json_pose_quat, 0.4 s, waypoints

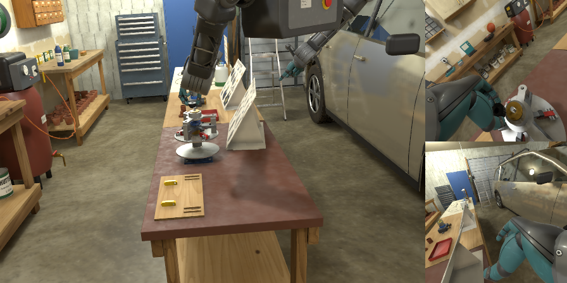R 393 -491 316, 66 15 -73, 23 -97 1, 44, tips 15 6 125, 15 87 126, 7 44 74, -10 41 66. L 524 -11 276, -2 0 -100, -82 -57 2, 28, tips 15 -24 124, 23 -67 125, 7 -68 125, -10 -43 55. Base. Camera -783 1052 704, 70 -63 -34, -68 -73 -6
{"right": {"position": [0.393, -0.491, 0.316], "rotation": [0.039, -0.924, -0.109, -0.364], "gripper": 0.044, "thumb": [0.015, 0.006, 0.125], "index": [0.015, 0.087, 0.126], "middle": [0.007, 0.044, 0.074], "ring": [-0.010, 0.041, 0.066]}, "left": {"position": [0.524, -0.011, 0.276], "rotation": [0.006, 0.887, -0.461, -0.008], "gripper": 0.028, "thumb": [0.015, -0.024, 0.124], "index": [0.023, -0.067, 0.125], "middle": [0.007, -0.068, 0.125], "ring": [-0.010, -0.043, 0.055]}, "base": [0.000, 0.000, 0.000]}

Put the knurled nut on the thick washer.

{"right": {"position": [0.393, -0.492, 0.316], "rotation": [0.038, -0.924, -0.107, -0.364], "gripper": 0.045, "ring": [-0.010, 0.041, 0.065]}, "left": {"position": [0.539, -0.032, 0.270], "rotation": [0.006, 0.888, -0.459, -0.008], "gripper": 0.014, "thumb": [0.016, -0.041, 0.120], "index": [0.023, -0.059, 0.123], "middle": [0.006, -0.060, 0.122], "ring": [-0.010, -0.042, 0.056]}}
